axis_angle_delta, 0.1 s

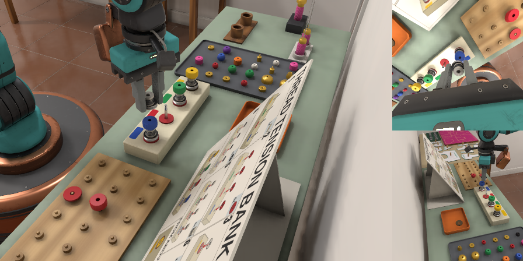R 655 99 121, 0 0 -100, -7 -100 0, 28. Camera 1079 -226 536, -50 54 -68, 72 70 2

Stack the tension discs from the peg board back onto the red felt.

position: -1.3 4.4 -0.9; rotation: -0.01 0.01 1.00 4.2; gripper: 2.1
